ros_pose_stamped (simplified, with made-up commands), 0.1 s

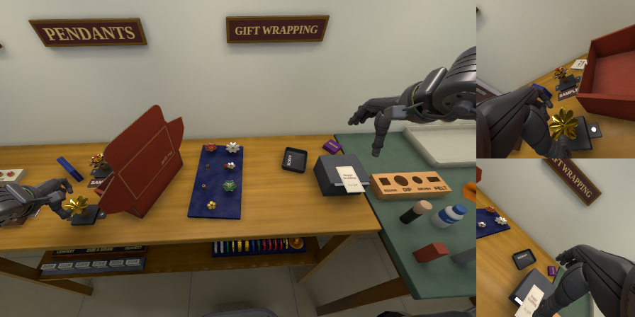R 435 -312 257, 0 0 -100, 100 0 0, 81, tips 13 -10 103, 18 89 104, 3 90 105, -11 90 102, -24 88 86. L 437 404 78, 5 -10 -99, -94 -35 -2, 33, tips 13 -8 92, 13 -70 92, 5 -36 63, -8 -34 55, -18 -32 50. Base. Camera 130 -7 564, 65 -6 -76, -9 -100 0
right_pose: {position: {x: 0.4347, y: -0.3116, z: 0.2575}, orientation: {x: -0.707, y: -0.707, z: 0.001, w: 0.001}}
right_gripper: {position: 0.0806}
right_thumb: {thumb_x: 0.0125, thumb_y: -0.0103, thumb_z: 0.1033}
right_index: {index_x: 0.0178, index_y: 0.0890, index_z: 0.1043}
right_middle: {middle_x: 0.0033, middle_y: 0.0896, middle_z: 0.1053}
right_ring: {ring_x: -0.0105, ring_y: 0.0899, ring_z: 0.1022}
right_little: {little_x: -0.0237, little_y: 0.0878, little_z: 0.0858}
left_pose: {position: {x: 0.4369, y: 0.4036, z: 0.0782}, orientation: {x: 0.819, y: -0.571, z: 0.050, w: 0.024}}
left_gripper: {position: 0.0329}
left_thumb: {thumb_x: 0.0129, thumb_y: -0.0079, thumb_z: 0.0918}
left_index: {index_x: 0.0130, index_y: -0.0705, index_z: 0.0920}
left_middle: {middle_x: 0.0051, middle_y: -0.0365, middle_z: 0.0625}
left_ring: {ring_x: -0.0080, ring_y: -0.0342, ring_z: 0.0549}
left_little: {little_x: -0.0176, little_y: -0.0324, little_z: 0.0496}
base: {forward: 0.0000, left: 0.0000, turn_left: 0.000}

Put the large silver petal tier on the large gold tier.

right_pose: {position: {x: 0.4345, y: -0.3118, z: 0.2574}, orientation: {x: -0.707, y: -0.707, z: 0.001, w: 0.001}}
left_pose: {position: {x: 0.4348, y: 0.3826, z: 0.1326}, orientation: {x: 0.812, y: -0.581, z: 0.049, w: 0.025}}
left_gripper: {position: 0.0328}
left_thumb: {thumb_x: 0.0130, thumb_y: -0.0075, thumb_z: 0.0913}
left_index: {index_x: 0.0130, index_y: -0.0706, index_z: 0.0920}
left_middle: {middle_x: 0.0051, middle_y: -0.0366, middle_z: 0.0617}
left_ring: {ring_x: -0.0080, ring_y: -0.0344, ring_z: 0.0545}
left_little: {little_x: -0.0174, little_y: -0.0323, little_z: 0.0496}
